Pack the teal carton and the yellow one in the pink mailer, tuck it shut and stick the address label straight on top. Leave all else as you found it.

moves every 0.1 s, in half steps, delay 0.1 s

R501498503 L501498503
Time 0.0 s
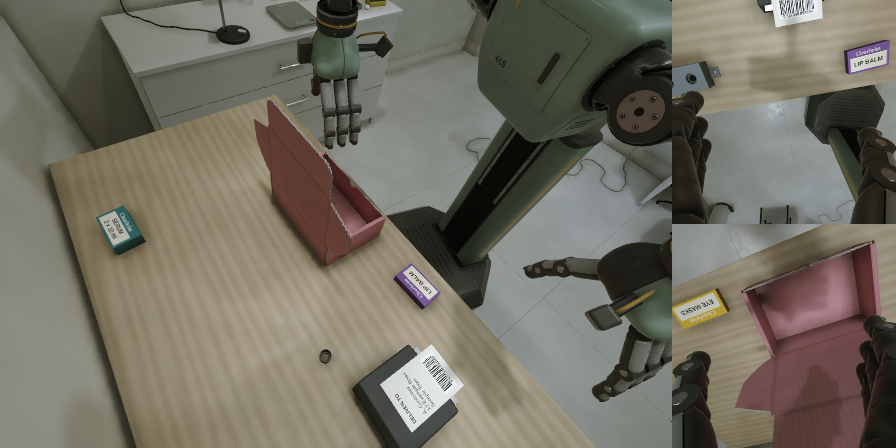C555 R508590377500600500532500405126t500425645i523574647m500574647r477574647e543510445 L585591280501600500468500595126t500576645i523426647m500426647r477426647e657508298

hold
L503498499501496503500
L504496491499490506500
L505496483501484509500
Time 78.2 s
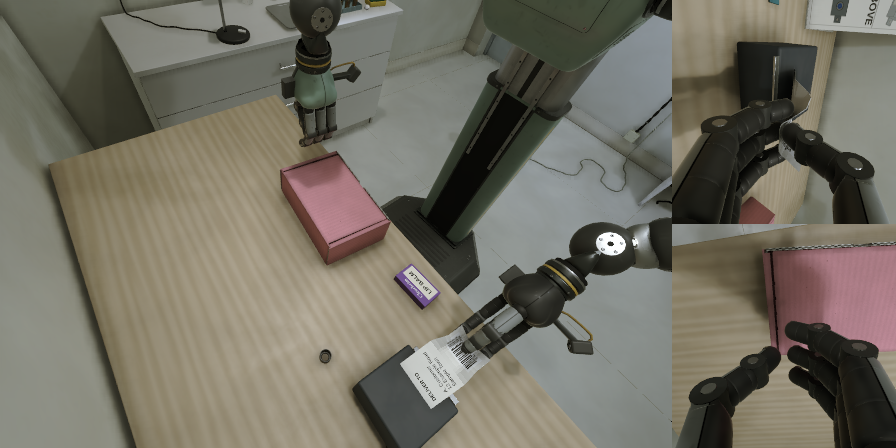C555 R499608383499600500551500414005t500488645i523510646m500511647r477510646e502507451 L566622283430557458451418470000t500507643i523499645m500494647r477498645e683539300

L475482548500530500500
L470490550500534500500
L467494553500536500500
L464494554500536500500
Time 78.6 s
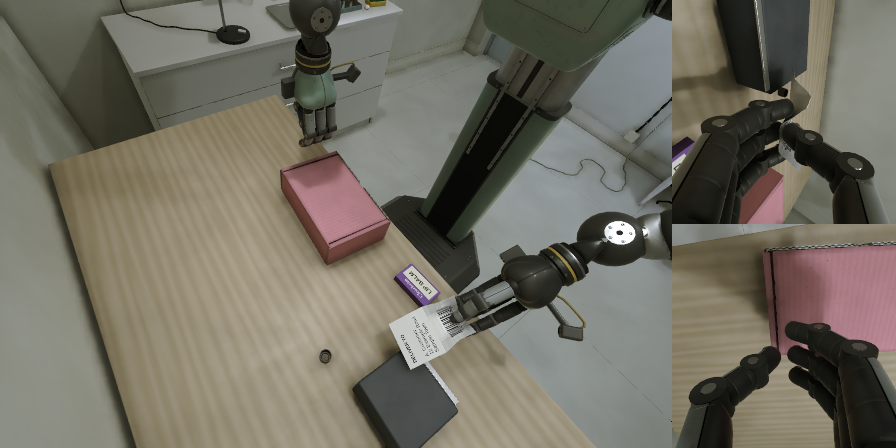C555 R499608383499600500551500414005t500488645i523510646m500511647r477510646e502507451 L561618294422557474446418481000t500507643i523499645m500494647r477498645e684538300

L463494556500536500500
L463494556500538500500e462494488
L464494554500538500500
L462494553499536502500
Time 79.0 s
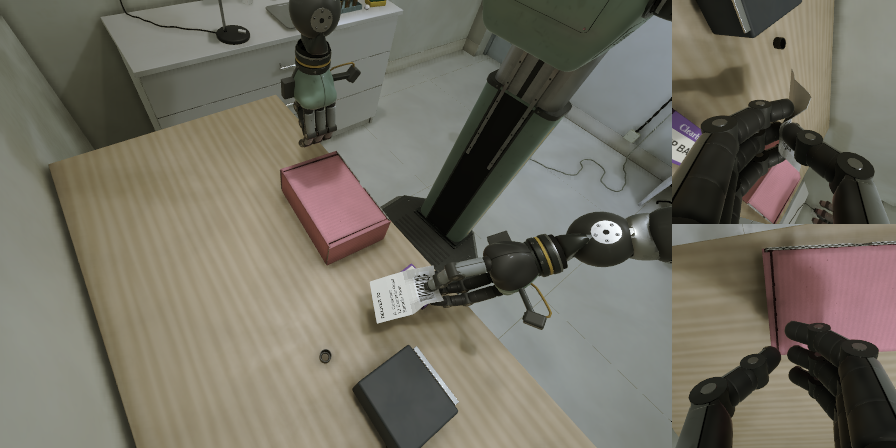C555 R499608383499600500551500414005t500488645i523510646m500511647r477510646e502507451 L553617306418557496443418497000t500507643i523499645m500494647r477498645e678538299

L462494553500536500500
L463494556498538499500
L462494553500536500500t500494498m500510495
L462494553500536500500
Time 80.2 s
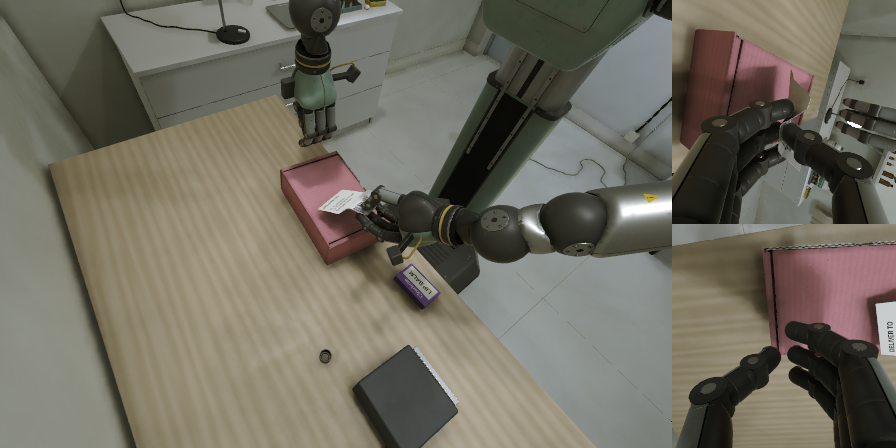C555 R499609383499600500551500414005t500488645i523510646m500511647r477510646e502507451 L528615342442557558460418540000t500507644i523499645m500493647r477498645e639535296

L465494552500534500500
L474496541500526500500
L485496526499516502500
L495496513
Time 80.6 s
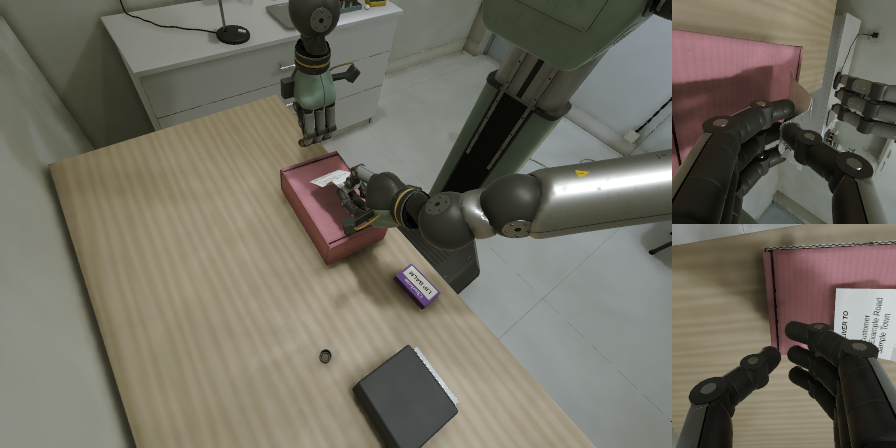C555 R499609383499600500551500414005t500488645i523510646m500511647r477510646e502507451 L521614352459557571470418549000t500507644i523499645m500494647r477499645e622534301

L500496504500502500500
hold
hold
hold
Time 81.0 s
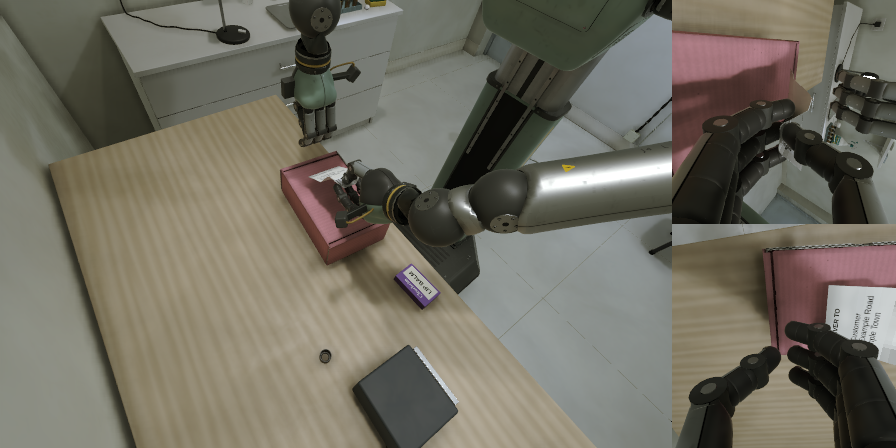C555 R499608383499600500551500414005t500488645i523510646m500511647r477510646e502507451 L520614354461557572472418550000t500507644i523499645m500494647r477499645e620534302

hold
L502500501
hold
hold
hold
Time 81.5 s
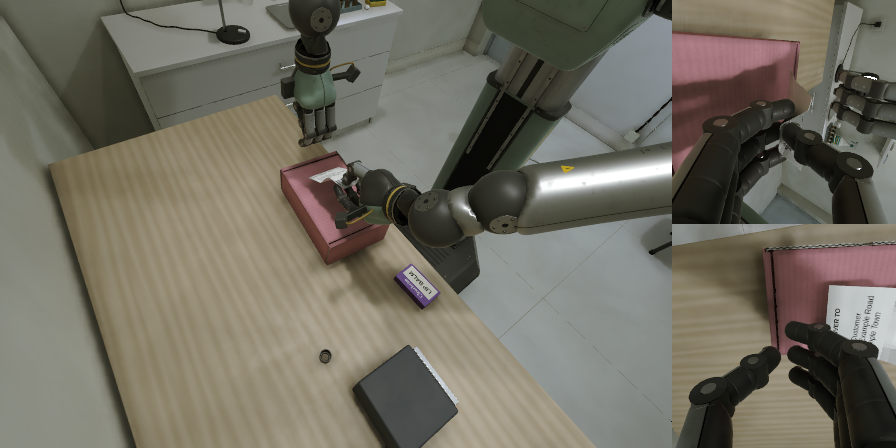C555 R499609383499600500551500414005t500488645i523510646m500511647r477510646e502507451 L520614354461557572472418550000t500507644i523499645m500494647r477499645e620534302

R511510494500502500500 L504514500
R521522487 L508528497m500513494
R524526484500502500500 L508532497
R524526484500502500500 L506530496
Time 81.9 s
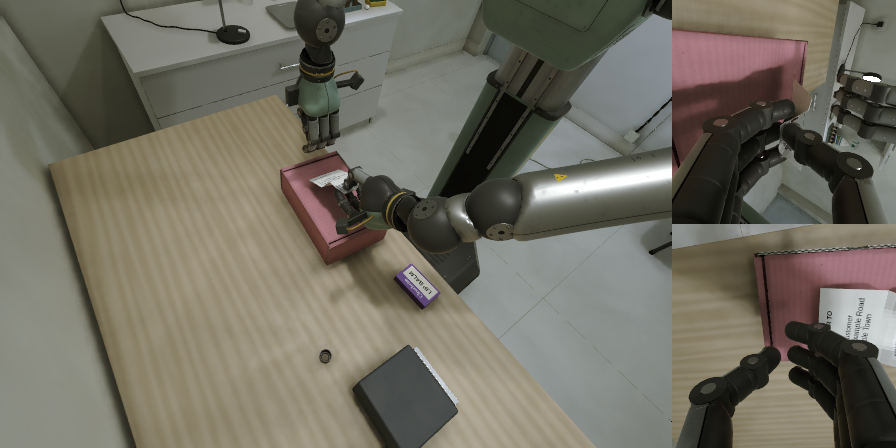C555 R502612381500600500550500413005t500488645i523510646m500511647r477510646e502508449 L521618353461557572472418550000t500507644i523499645m500494647r477499645e620536302

R523528486500502500500 L505528498
R521528485 L503522499
R518532488 L502520501
R514536487 L502522501
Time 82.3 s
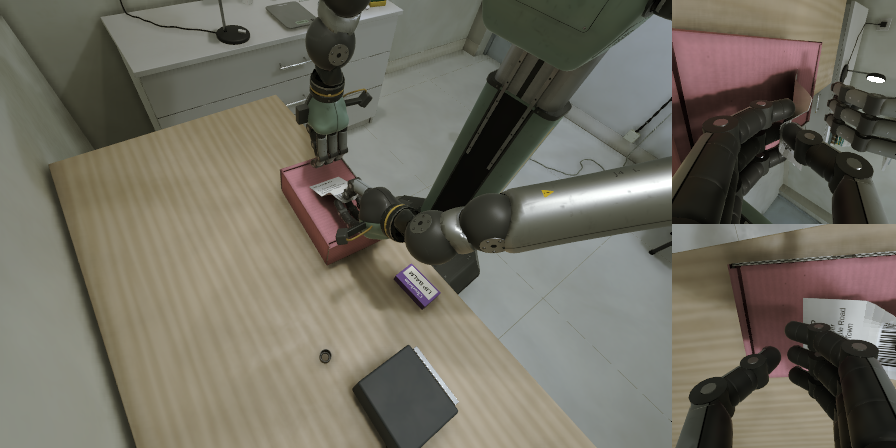C555 R506618377500600500549500413005t500488645i523510646m500511647r477510646e503513444 L521624352461557572472418550000t500507644i523499645m500494647r477499645e619539303

R512538488500502500500 L502520501
R508536491 L502518501
R506530496 L504512502
R504524500
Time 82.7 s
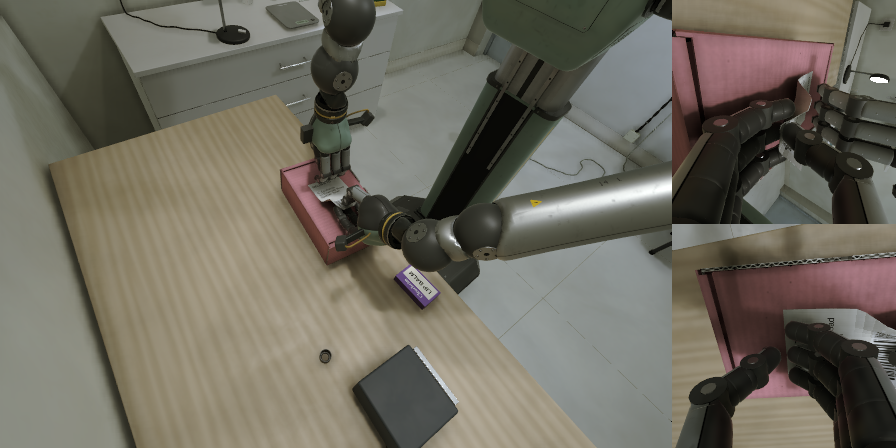C555 R508627374500600501548501412005t500488645i523510646m500511647r477510646e504519439 L521629352461557572472418550000t500507644i523499645m500494647r477499645e618542303

R502518501
R501516503
Rr500501501
R500510504500500500500
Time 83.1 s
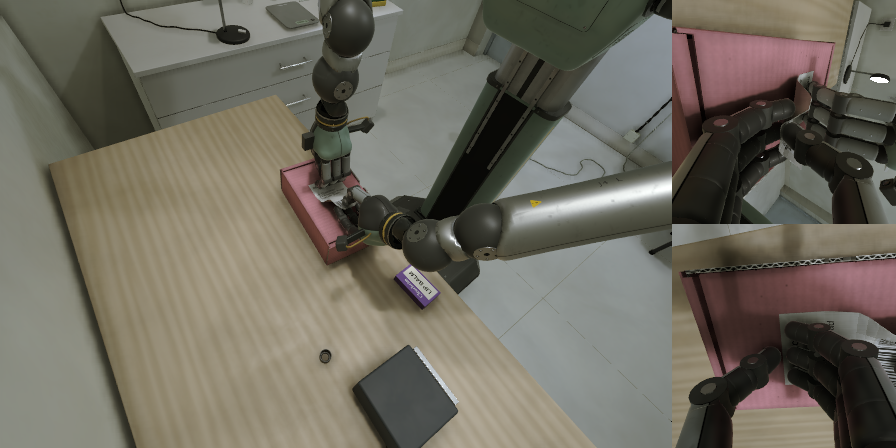C555 R508630374499600500548500412004t500488645i523510646m500510646r477509645e504521438 L521629352461557572473418550000t500507644i523499645m500494647r477499645e618542304

Rm500501501
Rr500502502
Rr500503502 Lt500496499m500510495
Lt500499500m500503499
Ri500501501m500502502 Lt500501500m500499500
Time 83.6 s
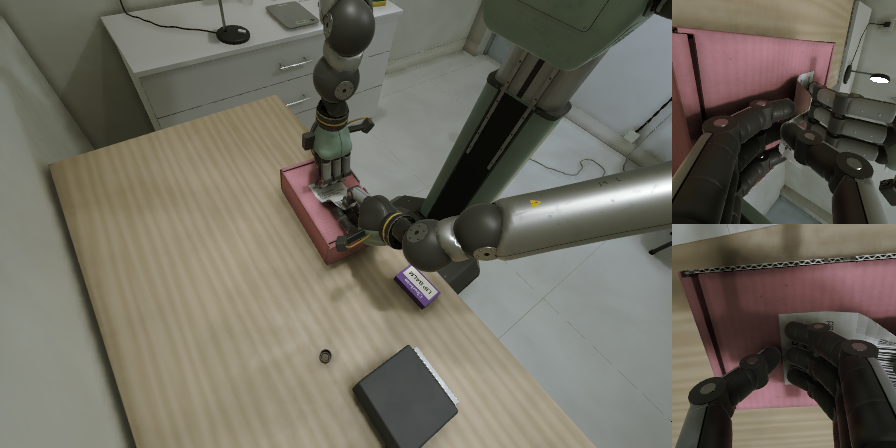C555 R509630374499600499548500412004t500488645i523510646m500509646r477509646e504521438 L521629352461557572472418550000t500507644i523499645m500494647r477499645e618542304

Rr500504503 Li500499500r500499500
Lt500501500i500498500m500499500r500498500
Rt500500501i500501500m500503501r500505503 Lt500502500
Lt500503500i500496500m500497499r500496500
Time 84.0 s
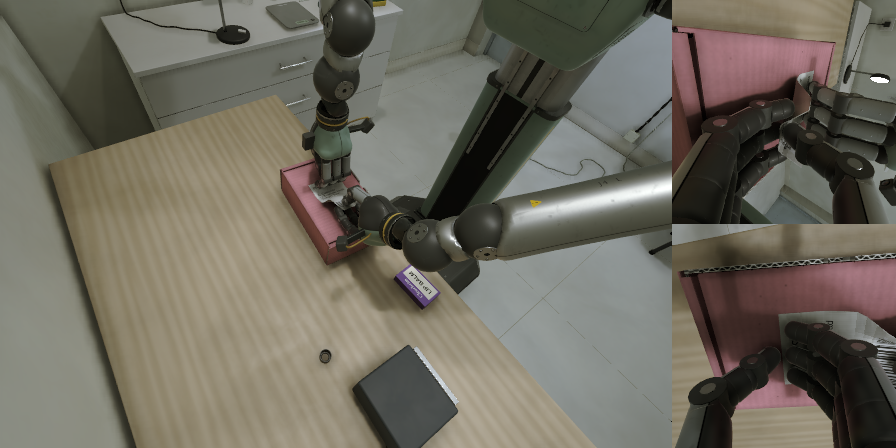C555 R509630373499600499548500412003t500488645i523510647m500509646r477508646e504521438 L522629352461557572472418550000t500508644i523499645m500492648r477498645e618542304

Rm500504501r500506503 Lt500507500i500490501m500491499r500491501
Rr500506503 Lt500508500i500488501m500489498r500489501
Rr500507502 Li500490501m500491498r500490501
Rm500503501 Li500494501m500492499r500494501
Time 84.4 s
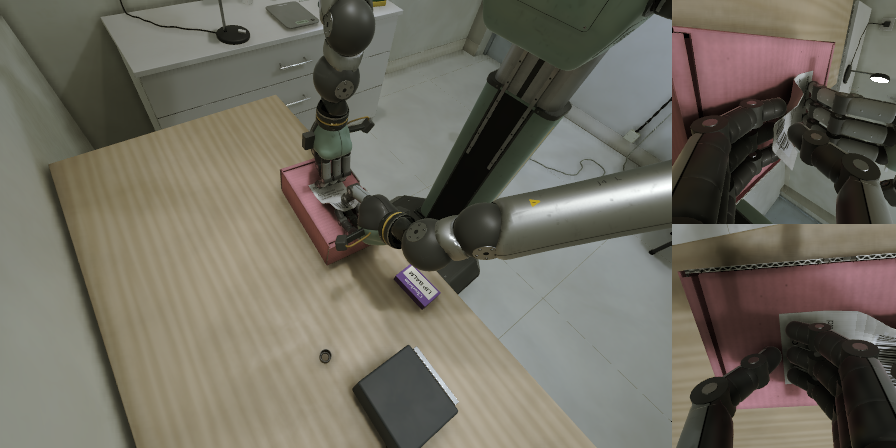C555 R508630374499600499548500412004t500489645i523511647m500510647r477509646e504521438 L521629353461557572473418550009t500514644i523490645m500487647r477491645e617543304

Rr500507503
R500510504t500498500 L502502494i500497501
Re503504493 Lm500494501
Li500497501
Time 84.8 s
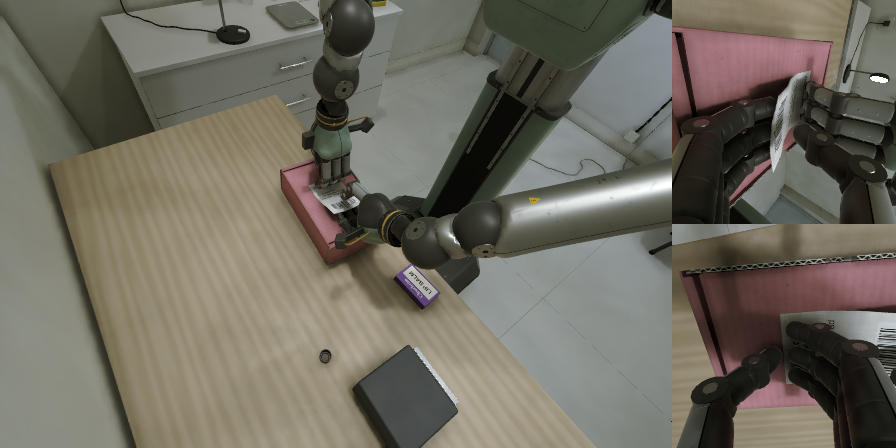C555 R508630374499600499548500412004t500489645i523511647m500511647r477510646e504521438 L521628353461557572473418550015t500517644i523486646m500485645r477485646e617542304

Rt500498500r500507503 Lm500494502r500499500
Rm500502501 Li500497501m500494502
Li500497501
Rt500500501 L506504492i500497501m500494502
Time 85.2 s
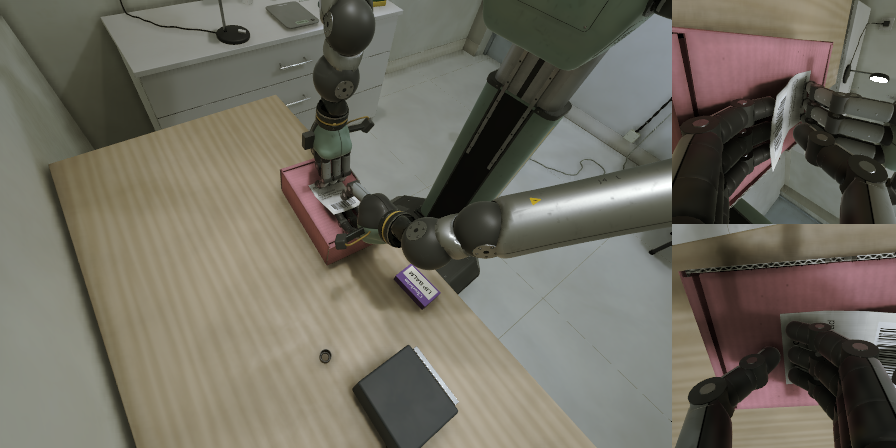C555 R508630374499600499548500412006t500487645i523511647m500511647r477510646e504521438 L521628353461557572473418550016t500517644i523485646m500484646r477484646e617542304

Rt500501500r500508503 L508502486i500497501
Rm500501501 L510502482i500497501
Rr500507503 L510502481m500496501
L513502479
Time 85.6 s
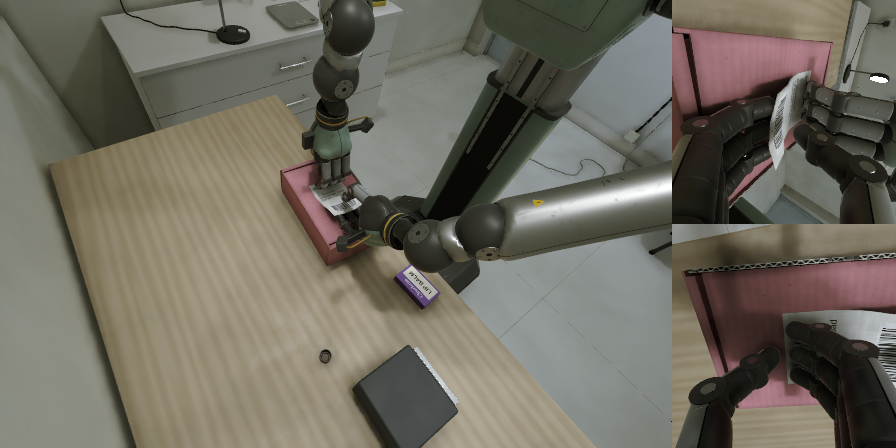C555 R508630374499600499548499412007t500488645i523511647m500512647r477512647e504521438 L522628351461557572473418550017t500517644i523484647m500482648r477484646e618542303

Rm500499500 L513502479i500498500m500497500
Rr500503502 L512502481
Rr500501502 L512502481m500498499
Rm500499499r500501502 L508502486m500498499
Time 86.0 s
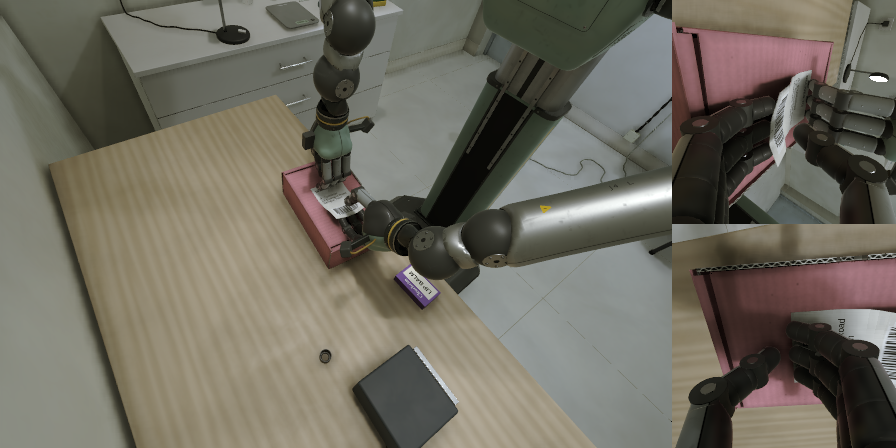C555 R508629373499600498548499413006t500488645i523511647m500512647r477514647e504521438 L523628349461557572473418550017t500517644i523484647m500482648r477484646e620542303

Rr500501502 L506502492
Rr500500502 Lm500498499
Lm500499499
Rr500500502
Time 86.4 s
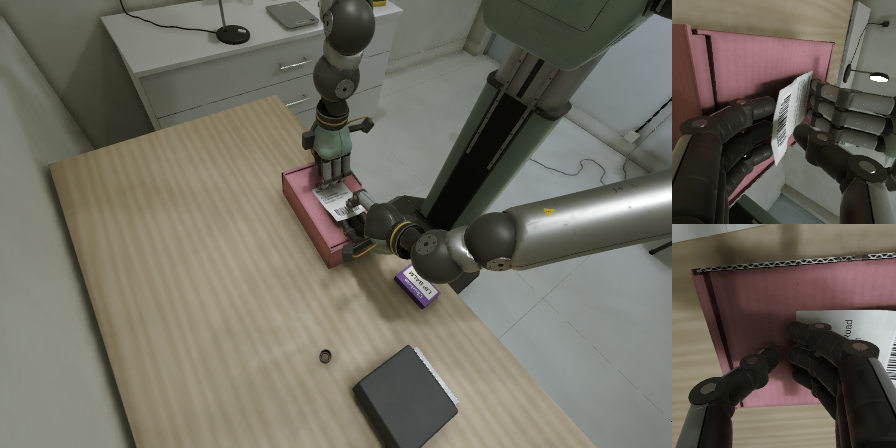C555 R508630373499600498548499413005t500488645i523511647m500511646r477513647e504521438 L524628347461557572473418550017t500517644i523484647m500483647r477484646e620542302

hold
hold
R499502508r500501501 L500498504
R499494506 L499496506
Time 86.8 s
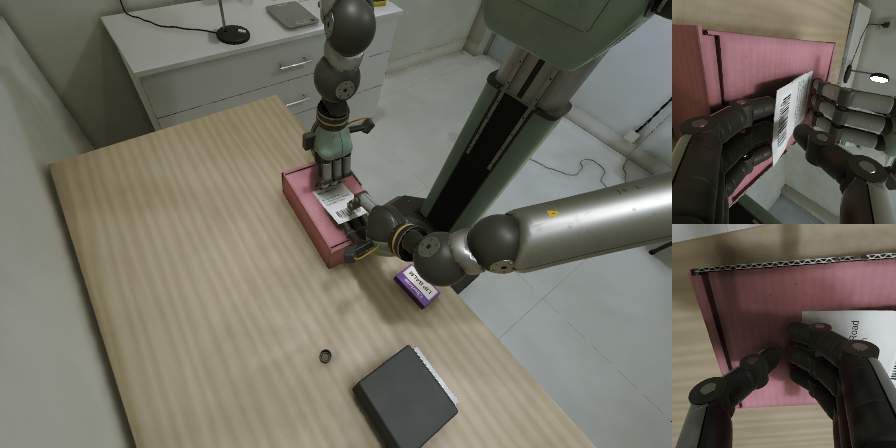C555 R509630373499600498549499413005t500488645i523511647m500511646r477511647e504521438 L524628346460557572473418550016t500517644i523484647m500484646r477484646e621541302

R503488499 L498492506i500499500
R506482492r500499499 L499490506
R510484481 Li500501500m500500501
R514492473r500499499 L500496504m500501501
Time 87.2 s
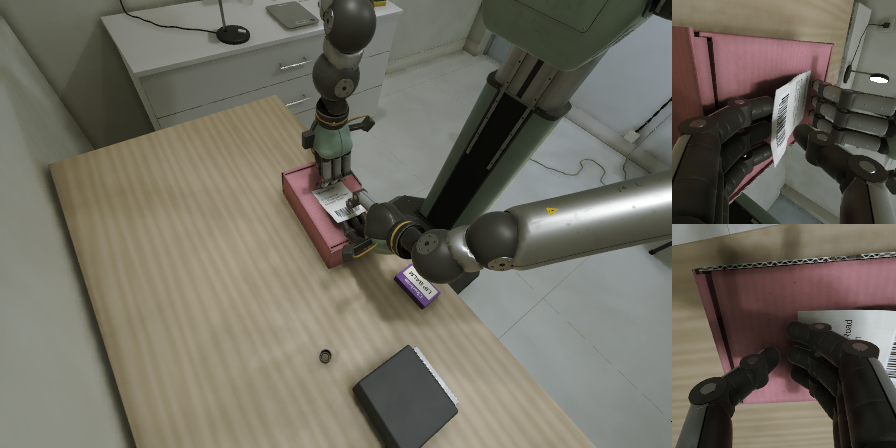C555 R509628372500600500548500412005t500488645i523511647m500511646r477512648e504520438 L524627347461557572472418550017t500517644i523483647m500482646r477484646e621541302

R511504479r500499499
R507514490 Lm500502500
R503516499 L501500503
R501514503
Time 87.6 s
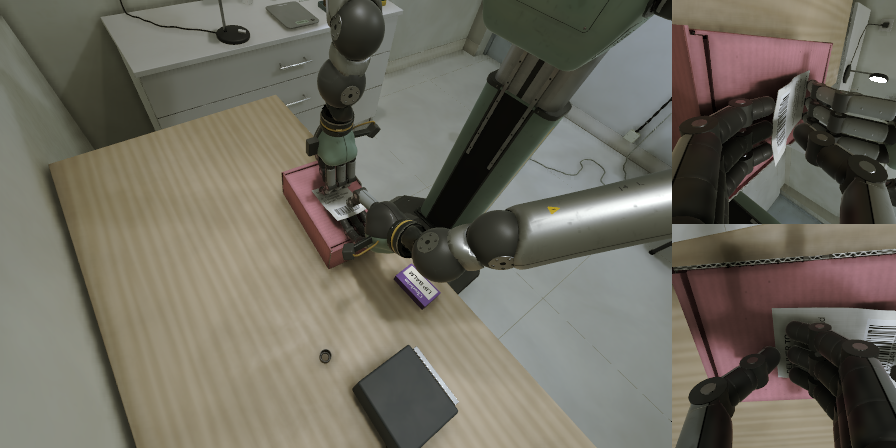C555 R511628368500600500548500412005t500488645i523511647m500511646r477510647e507521433 L524627347461557572472418550017t500517644i523484647m500483647r477484646e621540302

R500510504
R500510504
hold
Rm500500501r500502501 Lm500501499
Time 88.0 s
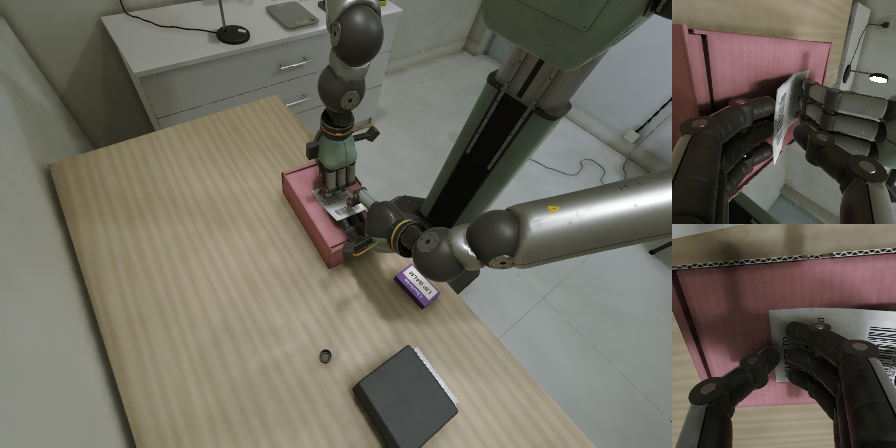C555 R511630367499600499548500412005t500488645i523510646m500510646r477509646e507522433 L524627347460557572473418550016t500517644i523484647m500484647r477484646e621541302

hold
Rr500502502
Rm500501501r500503502 Lm500499500
hold
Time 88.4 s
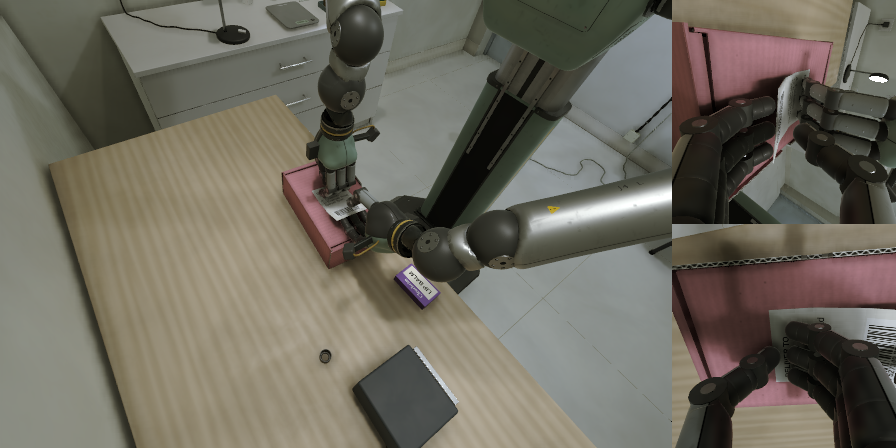C555 R511630367499600499548500412005t500488645i523510646m500510646r477509646e507522433 L524627347461557572472418550015t500517644i523484647m500485646r477484646e620541302

hold
Rr500504502
L501498498
Rr500505503 L505498493
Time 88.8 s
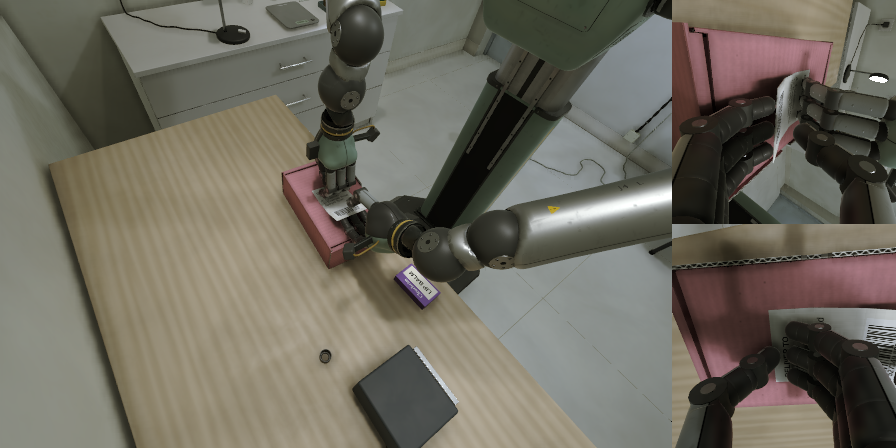C555 R511630367499600499548500412005t500488645i523510646m500510646r477509646e507522433 L524627347461557572472418550016t500517644i523484647m500484646r477484646e620541302

Rm500502502 L507498490
L507498490
Rr500506503 L507500490
Rm500503501 L507500490
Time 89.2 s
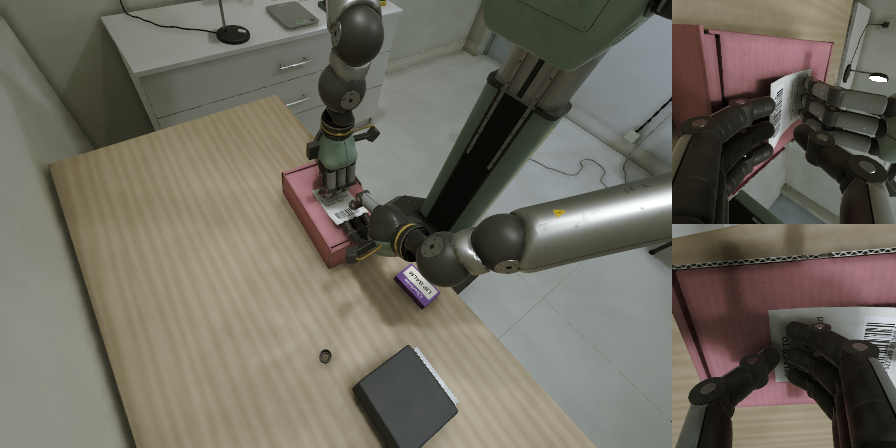C555 R511630367499600499548500412004t500488645i523511647m500510647r477509646e507522433 L525627345461557572473418550016t500517644i523484647m500484646r477484646e622540302

Rr500507503 L507500488
L507498488
L506498492
Rr500508503
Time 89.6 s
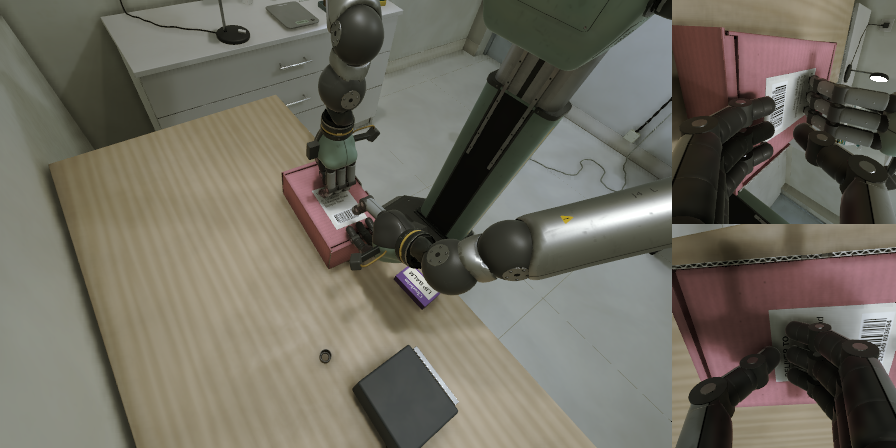C555 R511630367499600499548500412004t500488645i523511647m500510647r477509646e507522433 L527627342461557572472418550016t500517644i523484647m500484646r477484646e623540301

Rm500503501
hold
Rm500503501r500508503
R500502504r500508503 L505494493
R500488504m500503501r500509503e503490497 L514484478
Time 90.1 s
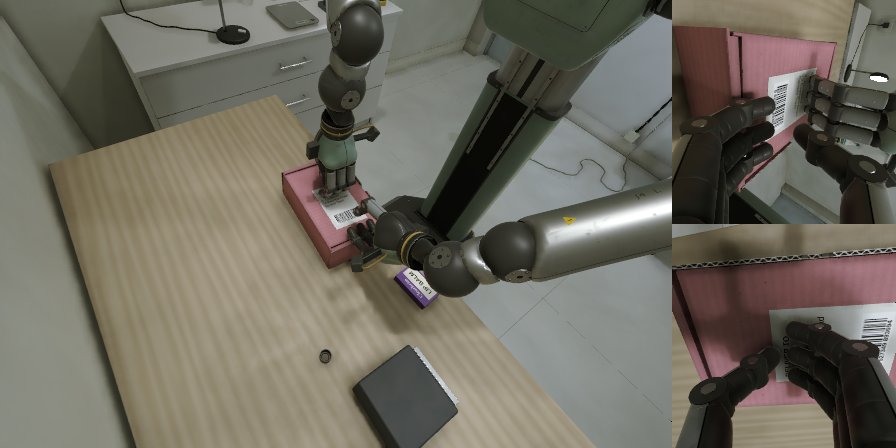C555 R511630367499600499548500412005t500488645i523511647m500511647r477510646e507522433 L527627342461557572472418550016t500517644i523484647m500484646r477484646e623540301

R499482508e502484501 L523472462e517474492
R495482517m500499500r500501500 L530460454e524470490
R491492520r500495498 L536450450t500505500i500496500m500496500r500496500e531468489
R496508516m500498499r500494498 L545446450t500508500i500493500m500492500r500492500
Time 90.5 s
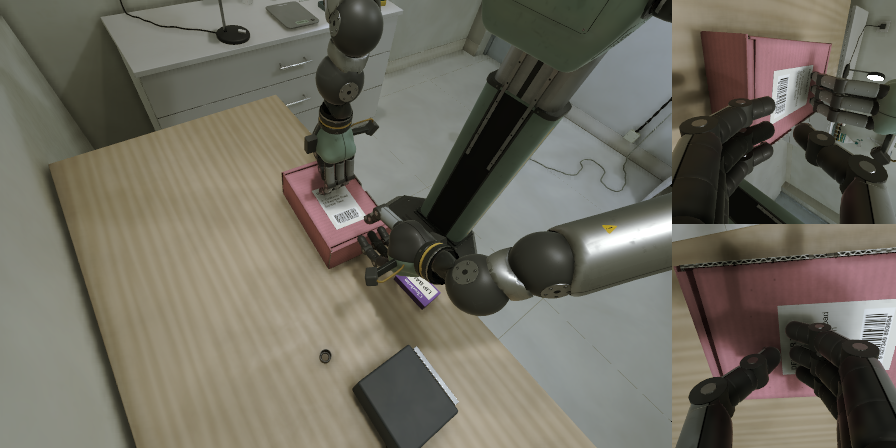C555 R510627369499600500548500412007t500488645i523511647m500512647r477516649e506519434 L532620332460557572472418550016t500517644i523484647m500484646r477484646e628535299

R499518508 L553446451t500511500i500490500m500490500r500489500
R498518504r500497499 L564450456t500512500i500489500m500489500r500488500
R499512502 L569454460t500511500i500489500m500489500r500490500e557476494
L569456464e559484495
